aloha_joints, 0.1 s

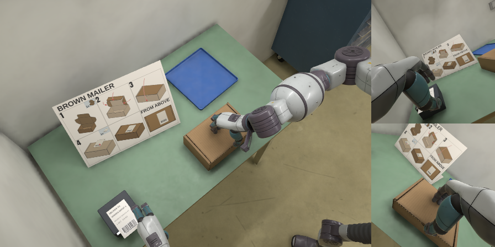R joints 57 51 -52 119 28 -93 77, 644 -253 104, -4 2 -100, 90 -43 -5, 73, tips 22 13 153, 29 106 154, 6 107 154. L joints 57 40 -40 92 71 -36 -13, 826 127 155, 31 -39 -87, -69 53 -48, 60, tips 21 -18 153, 30 -98 155, 6 -99 155. Torso joints 518. Base. Camera 659 280 1245, 12 -43 -90, -97 -25 -1
[0.986, 0.691, -0.704, 1.610, 1.231, -0.629, -0.218, 0.51, 0.021, -0.018, 0.153, 0.030, -0.098, 0.155, 0.006, -0.099, 0.155, 0.989, 0.895, -0.899, 2.078, 0.496, -1.616, 1.343, 0.61, 0.022, 0.013, 0.153, 0.029, 0.106, 0.154, 0.006, 0.107, 0.154, 0.518, 0.000, 0.000, 0.000]

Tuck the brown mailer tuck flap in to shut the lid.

[0.987, 0.727, -0.688, 1.598, 1.167, -0.620, -0.207, 0.51, 0.022, -0.017, 0.153, 0.030, -0.098, 0.155, 0.006, -0.098, 0.155, 0.981, 0.891, -0.898, 2.066, 0.517, -1.612, 1.336, 0.63, 0.021, 0.008, 0.153, 0.030, 0.109, 0.155, 0.006, 0.108, 0.155, 0.518, 0.000, 0.000, 0.000]
